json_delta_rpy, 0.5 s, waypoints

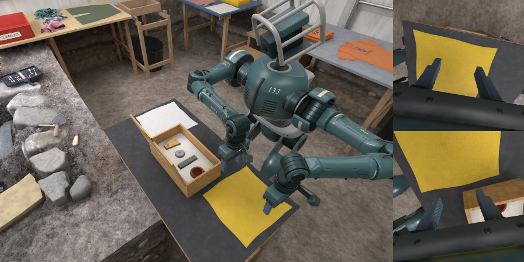R 414 136 135, 1 0 -100, 100 -5 1, 62. L 419 344 135, 2 0 -100, 100 -5 2, 62. Base. Camera 837 462 837, -43 -56 -71, -79 62 0

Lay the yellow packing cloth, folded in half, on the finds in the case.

{"right": {"position": {"x": -3.1, "y": 0.9, "z": -122.8}}, "left": {"position": {"x": -2.6, "y": 3.1, "z": -122.9}, "rotation": {"roll": -0.1, "pitch": 0.2, "yaw": 0.0}}, "base": {"forward": -0.1, "left": 0.0, "turn_left": 0.0}}
